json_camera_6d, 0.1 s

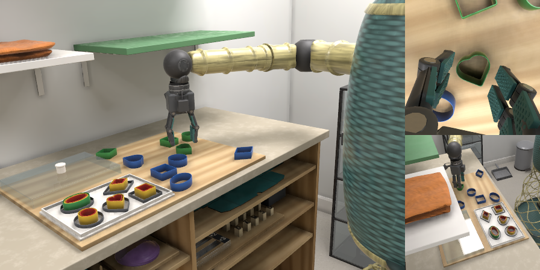R -63 7 1286, 5 95 31, 96 -12 23, 59. Camera 469, -4 -95 -31
{"arm": {"position": [-0.063, 0.007, 1.286], "rotation": [-0.258, -0.284, 0.923, 0.965, -0.125, 0.231], "gripper": 0.059}}

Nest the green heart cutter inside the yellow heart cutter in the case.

{"arm": {"position": [-0.063, 0.011, 1.288], "rotation": [-0.258, -0.284, 0.923, 0.965, -0.124, 0.231], "gripper": 0.059}}
